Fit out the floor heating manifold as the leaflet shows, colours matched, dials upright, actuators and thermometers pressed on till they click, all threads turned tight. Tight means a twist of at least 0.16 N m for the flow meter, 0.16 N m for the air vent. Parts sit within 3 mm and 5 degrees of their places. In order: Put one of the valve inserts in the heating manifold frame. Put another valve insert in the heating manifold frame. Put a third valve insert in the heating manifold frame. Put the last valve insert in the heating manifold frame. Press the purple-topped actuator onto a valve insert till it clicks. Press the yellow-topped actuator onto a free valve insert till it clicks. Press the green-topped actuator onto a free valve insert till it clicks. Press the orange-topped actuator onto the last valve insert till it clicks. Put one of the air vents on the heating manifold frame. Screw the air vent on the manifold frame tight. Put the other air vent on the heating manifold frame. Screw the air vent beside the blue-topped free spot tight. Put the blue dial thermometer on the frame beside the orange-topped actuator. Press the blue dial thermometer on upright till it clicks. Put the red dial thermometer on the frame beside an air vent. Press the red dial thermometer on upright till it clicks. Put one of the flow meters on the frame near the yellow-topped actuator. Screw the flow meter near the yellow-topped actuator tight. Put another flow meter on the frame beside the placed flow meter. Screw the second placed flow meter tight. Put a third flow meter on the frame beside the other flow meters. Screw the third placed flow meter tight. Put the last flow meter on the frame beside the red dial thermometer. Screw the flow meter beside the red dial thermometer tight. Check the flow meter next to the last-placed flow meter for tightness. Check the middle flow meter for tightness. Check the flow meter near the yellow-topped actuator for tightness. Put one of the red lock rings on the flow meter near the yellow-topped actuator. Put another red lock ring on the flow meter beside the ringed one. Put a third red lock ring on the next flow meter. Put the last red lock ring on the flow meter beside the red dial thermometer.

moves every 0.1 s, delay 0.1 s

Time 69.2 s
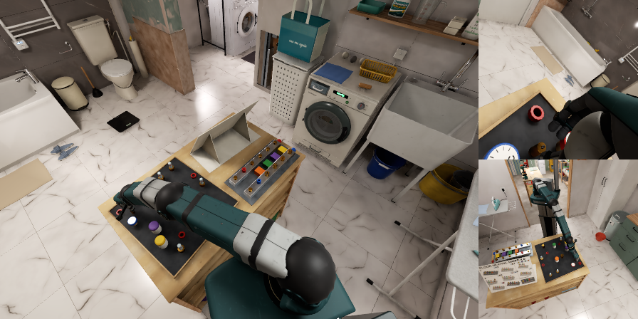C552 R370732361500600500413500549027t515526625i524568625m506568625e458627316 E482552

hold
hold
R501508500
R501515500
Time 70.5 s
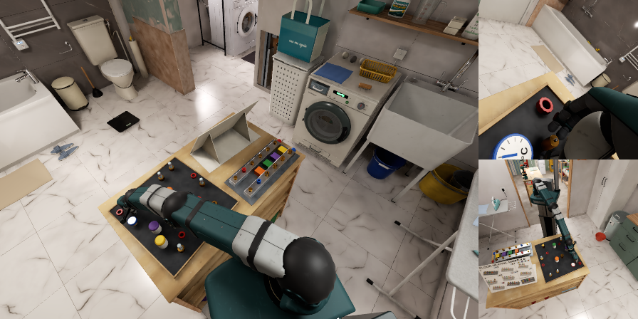C552 R370740361500600500413500549021t515529625i524565626m507565626e460637316 E482552

Rt500505500i500493500m500494500
Rt500505500i500493500m500494500
Rt500505500i500494500m500494500
Rt500505500i500493500m500494500
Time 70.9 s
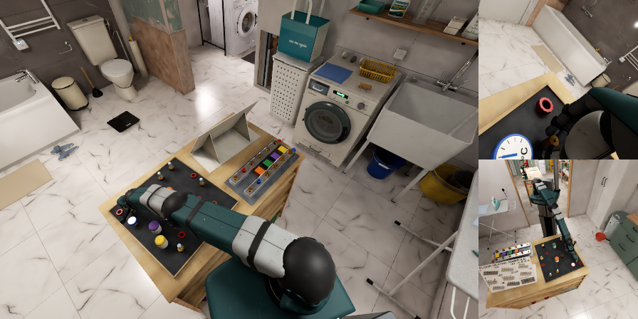C552 R370740361500600500413500549010t515534625i524558626m507559626e460637316 E482552

Rt500503499i500497499m500498499
Rt501510497i499495498m500496498
Rt502516494i498493497m499494496
R501492501t502517494i498493497m499493496
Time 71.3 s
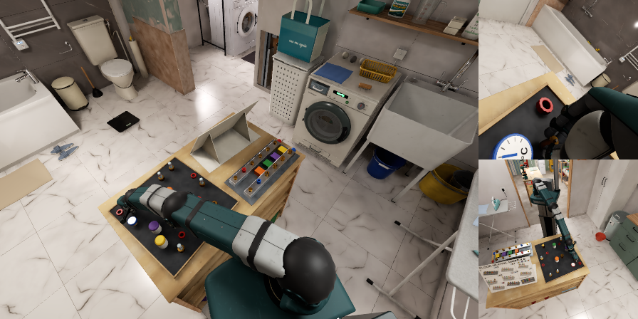C552 R370740361500600500413500549006t515536624i524557626m506558626e460637315 E482552

R503478501t502517494i498491497m499491496
R512465504500501500500
R526461508500503500500
R541466512500505500500
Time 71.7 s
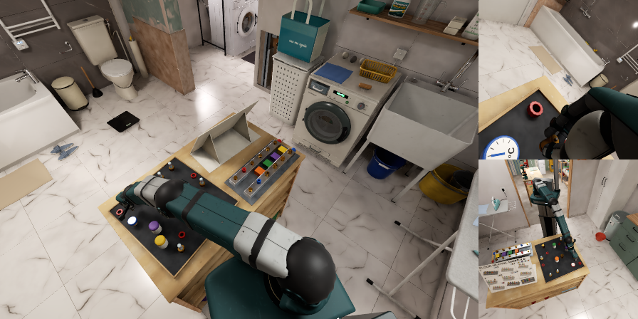C552 R375729363500600500414499550005t515536624i524557626m506557625e458617319 E482552

R550476514500506500500
R555487516499507499500
R557494518499508499500
R558498518499509499500
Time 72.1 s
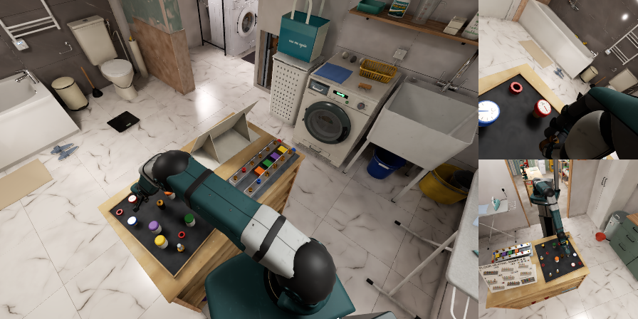C552 R396722369499600500419499559005t515536624i524557626m506557625e464599325 E482552

R558499518500509499500
R558500518500509499500
R558500519500509500500
R558500519500510500500
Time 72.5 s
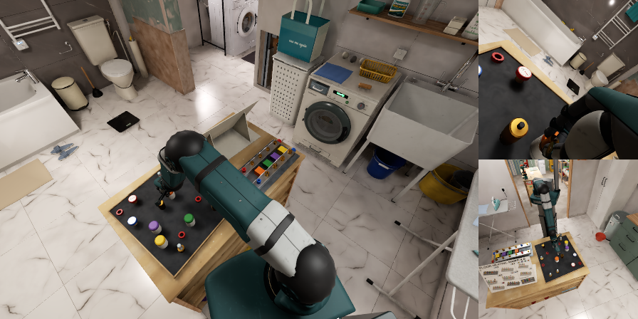C552 R422721378499600501429499570005t515536624i524557626m506557625e472591331 E482552

R558500518500510499500
R558500518500511499500i497490496
R559501518500511499500
R558500519500512500500
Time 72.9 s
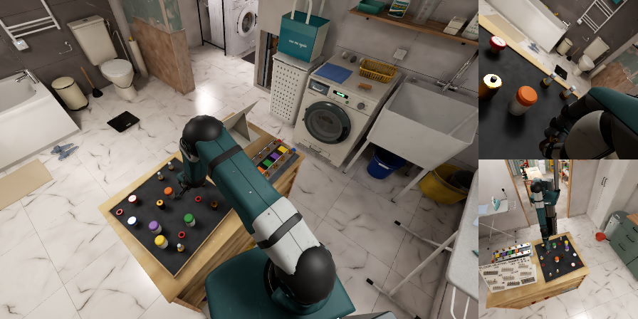C552 R445722385499600501440499580005t515536624i524557626m506557625e482587339 E482552

R558500519500512500500
R559500518500512499500
R559500518500512499500
R559500518500512499500
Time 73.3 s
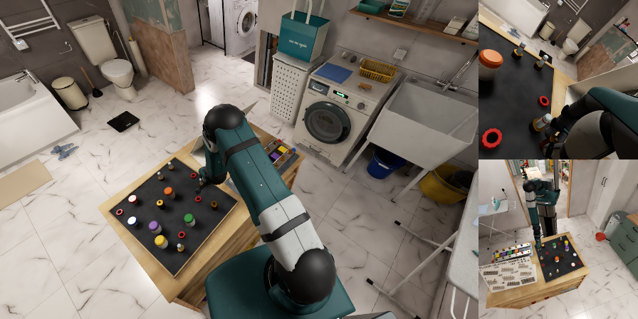C552 R465722391499600500453499588005t515536624i524557626m506557625e494585345 E482552

R559500518500513500500
R559499518500513500500
R559499518500513500500
R559500518500513499500
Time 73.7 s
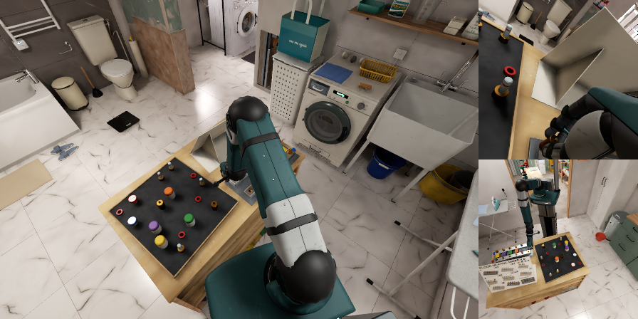C552 R491721400499600500472499596005t515536624i524557626m506557625e507584351 E482552

R559500518500513499500
R559500518500513499500
R559500517500512500500t501516494m500493497
R559501517500512500500
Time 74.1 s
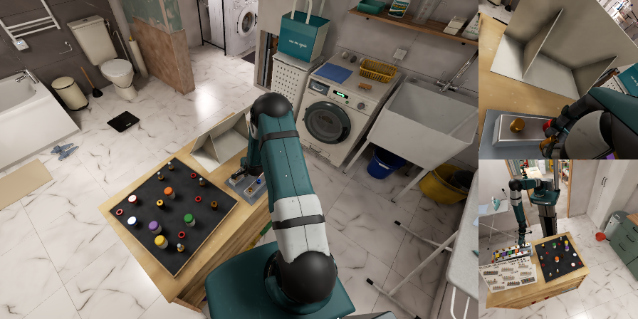C552 R511721406500600500488500599005t515536624i524557626m506557625e522584354 E482552

R559502517500512500500
R553504515500511500500
R542506512500508500500
R527506507500505499500
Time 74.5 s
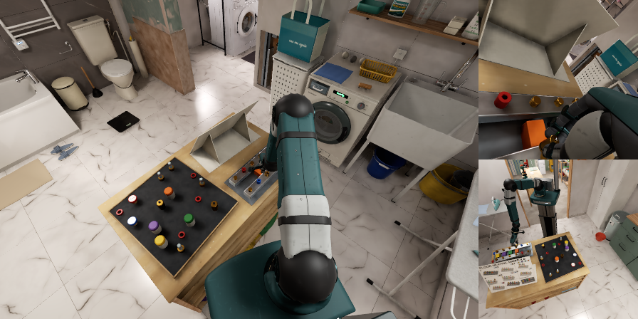C552 R532724413500600500504500600005t515536624i524557626m506557626e533587356 E482552

R514503503
hold
R501499500
hold
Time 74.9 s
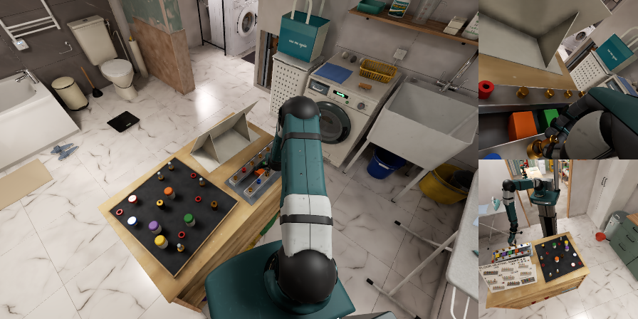C552 R535724413500600500505500600005t515536624i524557626m506557626e536588356 E482552

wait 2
R499501501
R499503501
R499505501
R499506500
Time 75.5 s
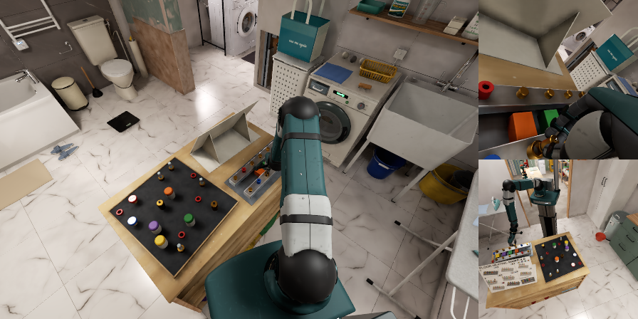C552 R534725414500600500505500600005t515536624i524557626m506557626e536589356 E482552

R500506500
R500506500
R500506500
R500506500
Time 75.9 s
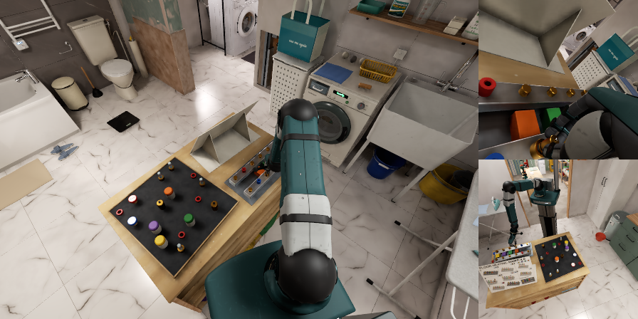C552 R534728414500600500505500600005t515536624i524557626m506557626e536591357 E482552

R500506499
R500505499
R500505500
R500506500
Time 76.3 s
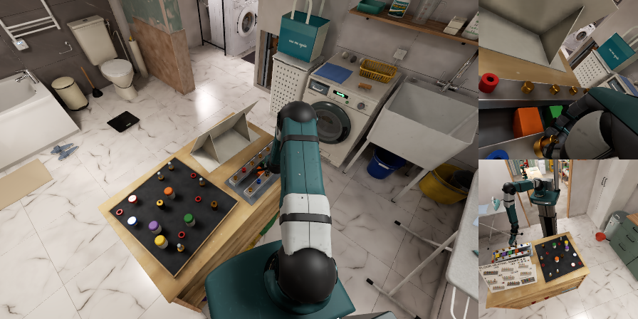C552 R534730414500600500505500600005t515536624i524557626m506557626e536593358 E482552

hold
R500502499500500500500
hold
hold
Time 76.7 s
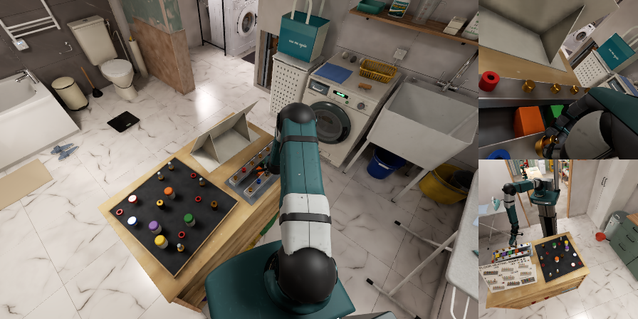C552 R534730414500600501505499600005t514536624i524556626m506557626e536594358 E482552

R500500500500500500500
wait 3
Rt501510497i499494498m500495498
Rt500502500i500498500m500499500
Rt500498500i500502500m500502500
Rt500497500i500504500m500504500
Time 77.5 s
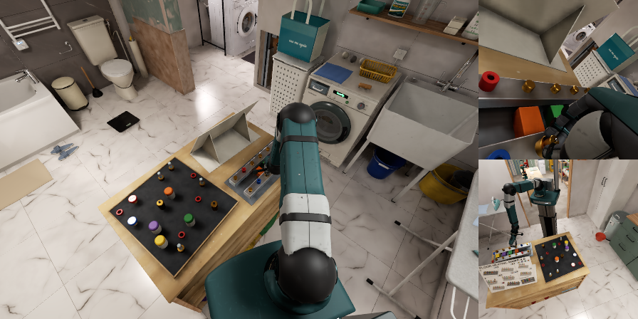C552 R534730414500600501505499600009t514534625i524558626m506558626e536594358 E482552

Rt500494500i499508500m500507500
Rt501481499i500517499m500518499
Rt501478499i500522499m500524499
Rt501484500m500517500
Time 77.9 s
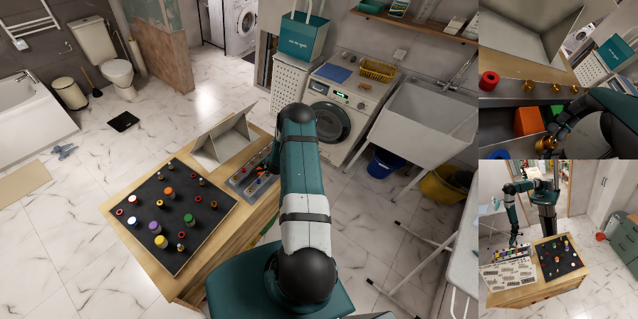C552 R534731414500600501505499600046t515516624i524577625m506578625e536594358 E482552

Ri500509500
hold
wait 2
R500497500
R499487499
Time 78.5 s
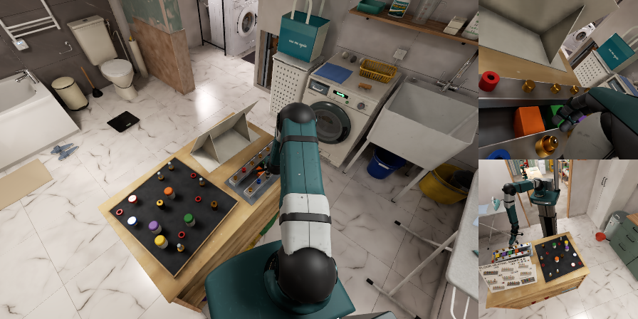C552 R534730414500600501505499600055t515512625i524582625m506582625e536594358 E482552

R495478496500499500500
R482477490500496500500
R469483483500494500500
R459490478499491500500
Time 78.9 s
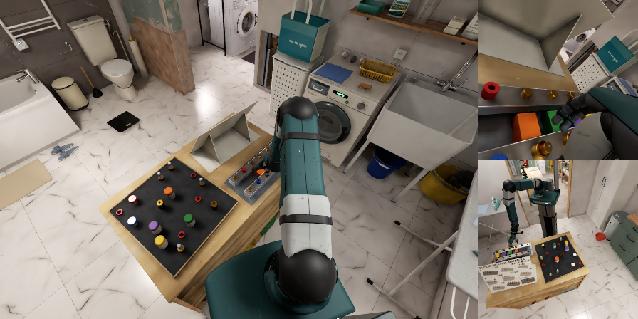C552 R530723411500600501501499600055t515512625i524582625m506582625e531585355 E482552

R453495475499490500500
R450499474500489500500
R450500474500489500500
R449501474500488500500
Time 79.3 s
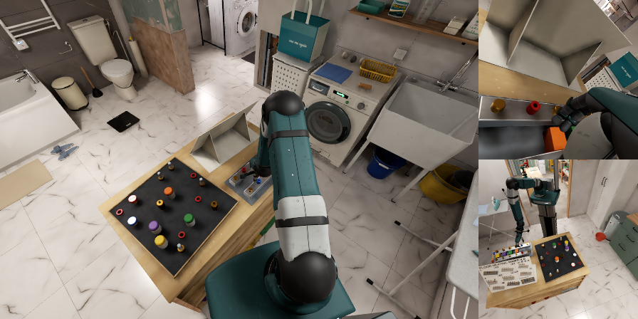C552 R509721399500600501485499599055t515512625i524582625m506582625e520582353 E482552

R449501474500488500500
R449502473500488500500
R449501473500487500500
R448501473499487500500
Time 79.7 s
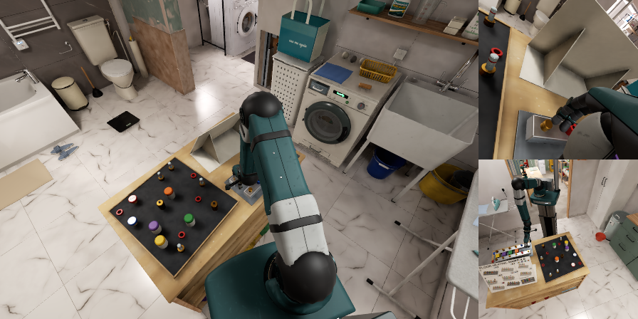C552 R492721390500600501469499595055t515512625i524582625m506582625e506582350 E482552

R449501474499487500500
R449501473500487501500
R449502472500487501500
R449501472500487501500
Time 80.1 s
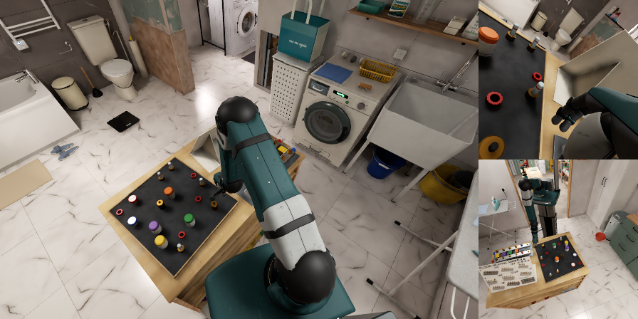C552 R470722377500600501450500587055t515512625i524582625m506582625e493582344 E482552

R449501473500487500500
R449501473500487500500
R449501473500487500500
R449501472500488500500
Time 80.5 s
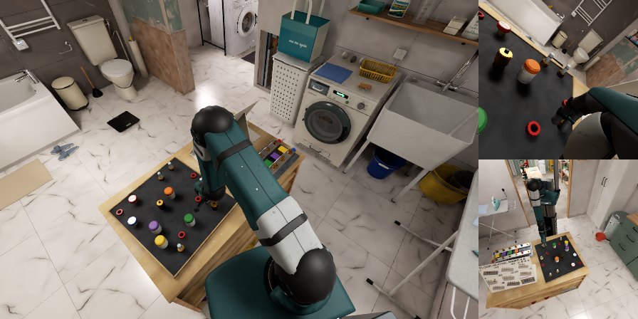C552 R450722367500600501435500576055t515512625i524582625m506582625e481583336 E482552

R449501472500488501500
R450501472500488500500
R450501472500488500500
R450501472499489500500
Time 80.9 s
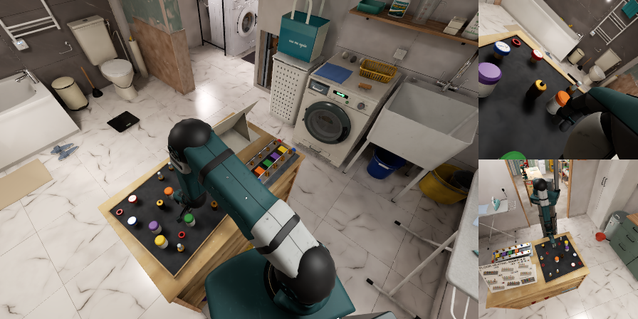C552 R432723357500600501424500565055t515512625i524582625m506582625e471585326 E482552

R450502472499490501500
R451503473500490501500
R454504474500490501500
R463506479500493500500
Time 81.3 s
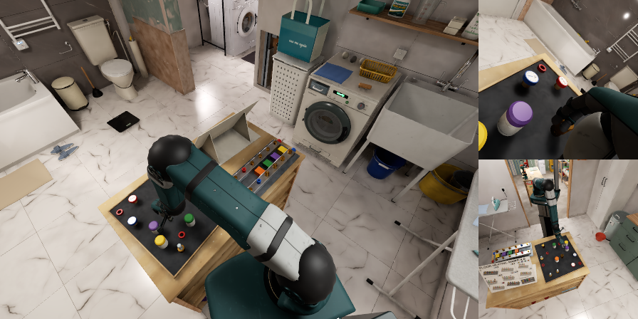C552 R412724346500600500415500553055t515512625i524582625m506582625e462589317 E482552

R475507485500495500500
R488504492
hold
hold
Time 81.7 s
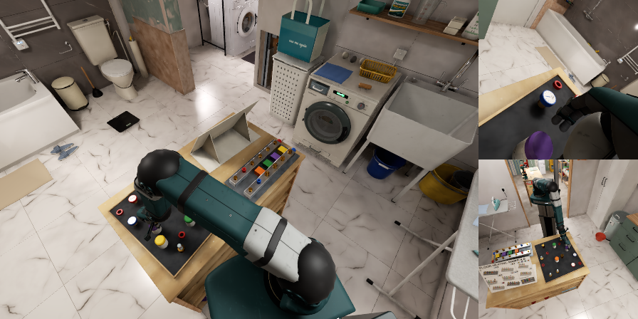C552 R404726341500600500412500547055t515512625i524582625m506582625e460592315 E482552

hold
R499509500
R499517500
R500520499
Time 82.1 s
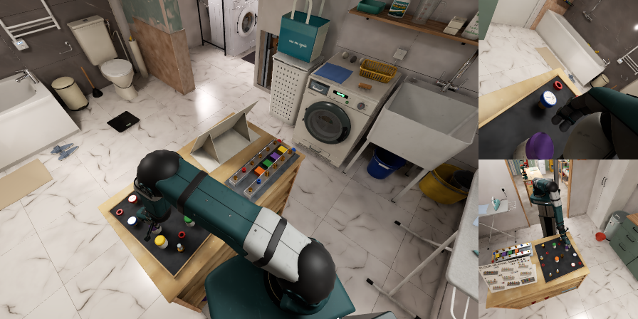C552 R403728341500600500412500548055t515512625i524582625m506582625e459595315 E482552

R500517500
R501511500
hold
hold
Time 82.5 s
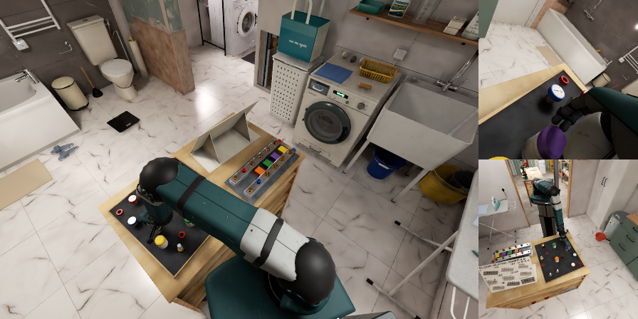C552 R403734341500600500412500548055t515512625i524582625m506582625e458599315 E482552

hold
Rt500505500i500495500m500495500
hold
Rt500505500i500495500m500495500
Rt500504500i500495500m500495500
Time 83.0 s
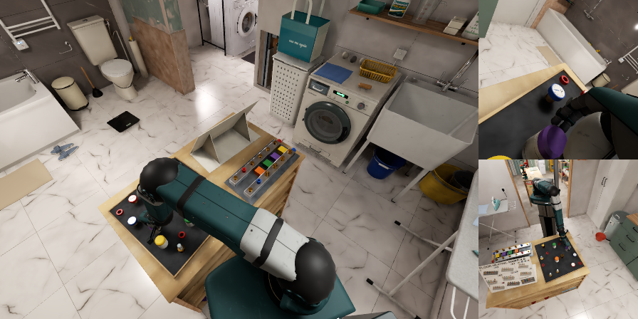C552 R404734341500600500412500548047t515516625i524578625m506578625e458599315 E482552

Rt500504500i500495500m500495500
Rt500504500i500495500m500495500
Rt500505500i500495500m500495500
Rt500500499i500499500m500495500
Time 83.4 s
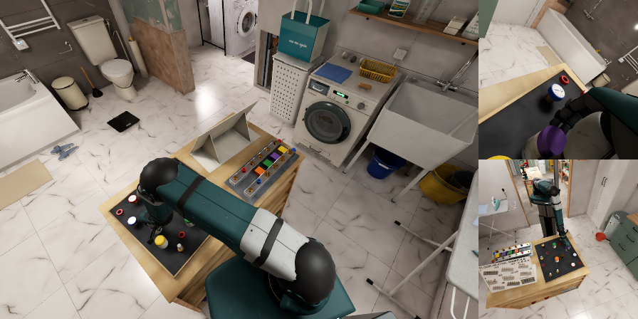C552 R403734341500600500412500548038t515519625i524572626m506572626e458599315 E482552

Rt500508498i499497499m500496498
Rt502524494i499490497m500490496
Rt503538487i498483495m500485493
Rt504539486i498481495m500482493
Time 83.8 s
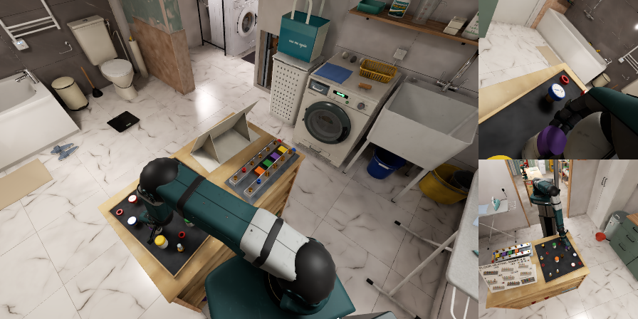C552 R404734341500600500412500548034t516522624i524571625m506571625e458599315 E482552

R502493501t503539486i498480495m499481493
R504480503500501500500
R513471511500504500500t503538485i497480494
R527471522500507500500
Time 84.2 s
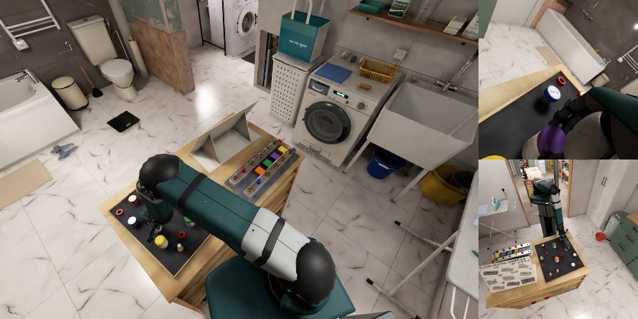C552 R406728343500600500413500549033t516522624i525571625m505571625e460593316 E482552

R538478530500509500500
R543485534500511500500
R546490536500512500500
R547494536500512500500
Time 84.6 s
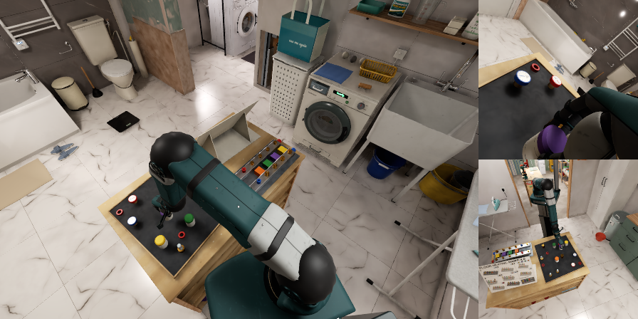C552 R424720357499600500423499563033t516522624i524571625m505571625e469584324 E482552

R547496536500512499500
R548497536500512499500
R549496536500512499500
R549496535500512500500
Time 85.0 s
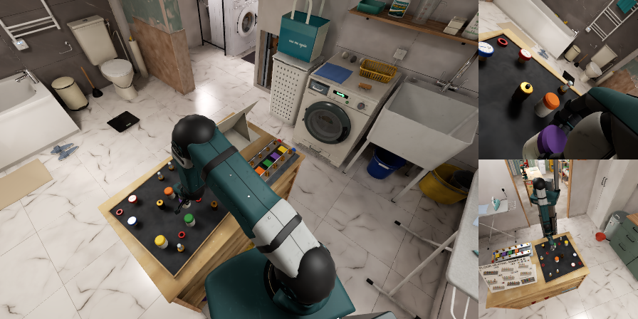C552 R443719372500600500435500576033t516522624i524571625m505571625e479582333 E482552

R549496534500513500500
R550496534500513500500
R550496534500512500500
R551496534501512499500
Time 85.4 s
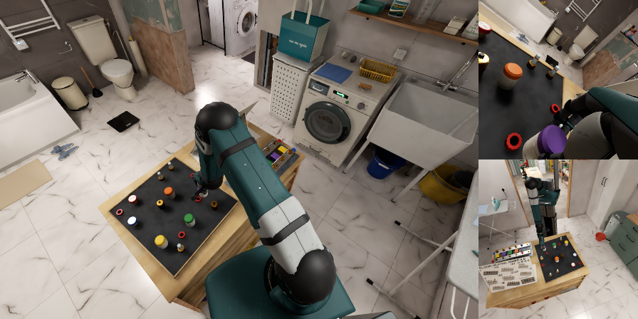C552 R460718384499600500448500585033t516522624i524571625m505571625e491580341 E482552

R551496533500512500500
R551496532500513500500
R551496531500513500500
R552496531500512500500
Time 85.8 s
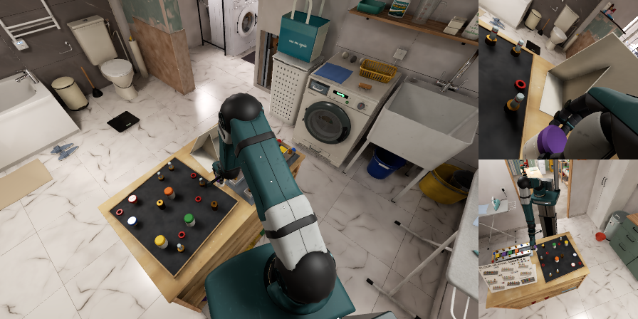C552 R479716397499600500464500593033t516522624i524571625m505571625e503579347 E482552

R553496531500512499500
R553497530500511499500
R553497529501511500500
R553496529501511500500
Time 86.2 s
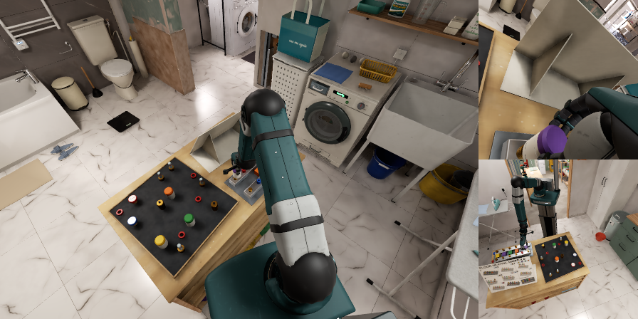C552 R500715409500600500480500598033t516522624i524571625m505571625e516580351 E482552

R553496528500511500500
R553496527500511500500
R553496527500511500500
R553496526500510500500
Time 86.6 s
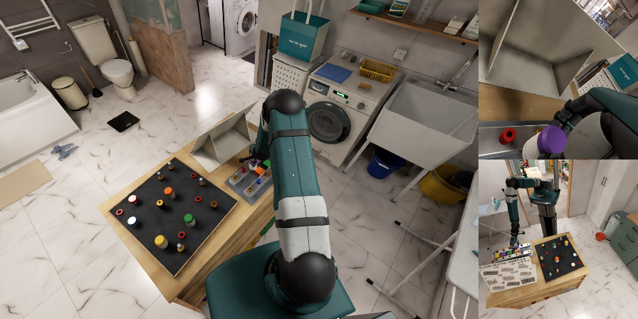C552 R520714421499600500496500600033t516522624i524571625m505571625e528582354 E482552

R554496526501510499500
R554496526501509499500
R554497525500509500500
R554498524500509500500t502538485
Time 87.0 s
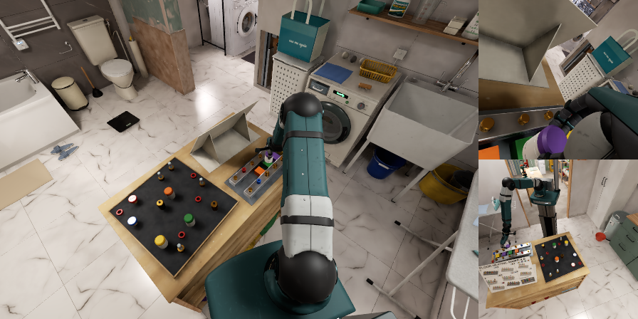C552 R542712432500600500509500600033t516522624i524571625m505571625e539586355 E482552

R548500521501508500500
R538503516501506500500
R525504510
R512502504500501499500
